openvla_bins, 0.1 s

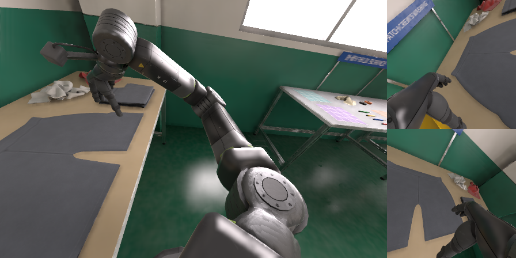R -272 -76 411, -14 75 64, -81 -46 37, 96, tips 15 -12 123, 21 106 124, 4 106 125, -13 107 122, -28 104 102. L -521 158 156, -14 75 64, 81 46 -37, 96, tips 15 12 123, 21 -106 124, 4 -106 125, -13 -107 122, -28 -104 102. Base. Head -55 35. Camera 470, 14 -75 -64

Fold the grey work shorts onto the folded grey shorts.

128 128 128 128 128 128 255 128 128 128 128 128 128 128 128 128 128 128 128 128 128 128 128 128 128 128 128 128 255 128 128 128 128 128 128 128 128 128 128 128 128 128 128 128 131 134 120 128 128
